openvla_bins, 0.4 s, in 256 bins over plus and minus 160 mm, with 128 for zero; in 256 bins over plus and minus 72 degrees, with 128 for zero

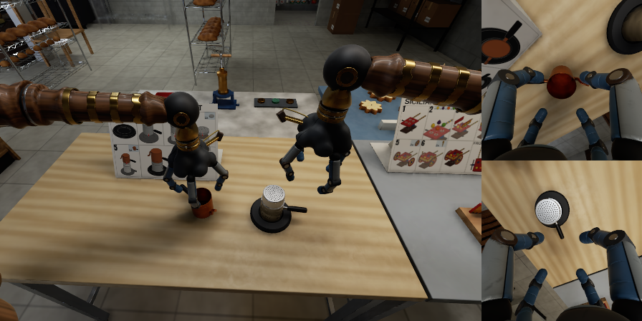R 195 30 606, -1 71 70, 96 -18 19, 100, tips 0 -60 179, 60 0 179, 0 60 179, -60 0 179. L -136 86 699, 0 71 70, 100 -4 4, 102, tips 0 61 179, 60 0 179, 0 -60 179, -60 0 179. Base. Camera 681, 0 -71 -70

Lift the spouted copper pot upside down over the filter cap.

128 128 128 128 128 128 131 128 128 128 128 128 128 128 128 128 128 128 128 128 131 131 128 128 128 126 128 124 128 124 128 128 128 132 128 132 128 128 128 128 128
